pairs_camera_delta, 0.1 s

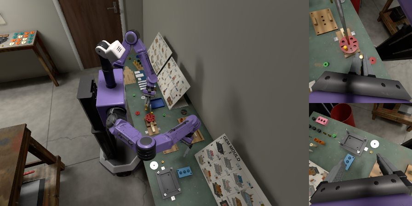R 150 296 1012, -37 86 35, -80 -48 35, 94. L -63 13 1303, -20 95 25, -96 -24 14, 10. Base. Camera 1171, 4 -63 -78

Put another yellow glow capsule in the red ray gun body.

R: position x=+0 y=+0 z=+0 | L: position x=+6 y=+41 z=-13 rotation rx=-0.6 ry=-1.7 rz=-1.9 grip=-10 | base forward=+0 left=+0 turn_left=+0.0
